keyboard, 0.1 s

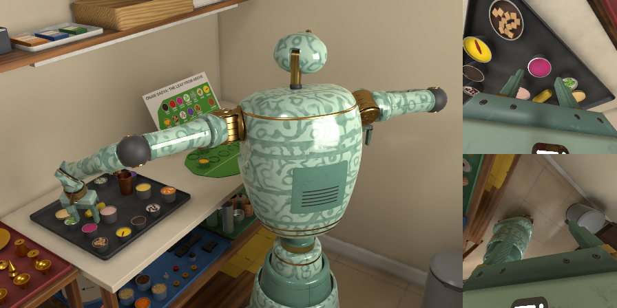R 503 902 1733, 0 100 0, 97 0 25, 110. L -521 923 1269, 4 98 20, -99 1 14, 63. Base. Camera 994, -1 47 88, 100 3 0

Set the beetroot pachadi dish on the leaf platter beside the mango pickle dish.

L> f12 w1
